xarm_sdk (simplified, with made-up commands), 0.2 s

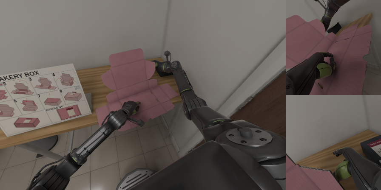R 687 -344 976, 37 84 -40, 90 -42 -6, 96, tips 18 -14 122, 24 105 124, 6 106 125, -10 40 66, -22 39 60. L 451 -150 849, 20 -20 -96, -72 64 -28, 0, tips 33 -78 95, 28 -114 120, 6 -40 64, -10 -37 58, -22 -37 54. Base. Head -26 48. Camera 93 -36 1422, 60 -29 -74, -43 -90 0
right.set_servo_cartesian([686.6, -343.5, 976.2, -171.1, -66.0, 56.8])
right.set_gripper_position(850)
right.move_thumb(18.4, -13.8, 121.7)
right.move_index(24.0, 105.4, 124.3)
right.move_middle(5.9, 106.3, 125.3)
right.move_ring(-9.7, 39.9, 66.0)
right.move_little(-21.5, 39.2, 59.6)
left.set_servo_cartesian([450.8, -150.0, 849.2, -163.6, -0.9, -131.9])
left.set_gripper_position(0)
left.move_thumb(32.9, -78.4, 94.9)
left.move_index(28.0, -114.4, 120.0)
left.move_middle(5.8, -39.9, 64.4)
left.move_ring(-10.1, -37.4, 58.4)
left.move_little(-22.1, -37.4, 54.2)
base.move(0.0, 0.0, 0.0)
head.move(-25.7, 47.8)

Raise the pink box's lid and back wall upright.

right.set_servo_cartesian([686.9, -344.1, 975.5, -171.1, -66.0, 56.7])
right.move_thumb(15.4, -15.8, 120.7)
right.move_index(23.1, 105.6, 124.2)
right.move_ring(-9.7, 40.7, 65.8)
right.move_little(-21.4, 39.2, 59.5)
left.set_servo_cartesian([452.0, -146.7, 841.8, -165.6, -0.5, -131.3])
left.move_thumb(33.0, -78.5, 94.9)
left.move_index(26.0, -106.4, 123.0)
left.move_middle(5.8, -40.0, 64.3)
left.move_ring(-10.2, -37.5, 59.1)
left.move_little(-21.9, -37.5, 54.1)
base.move(-0.1, 0.1, 0.0)
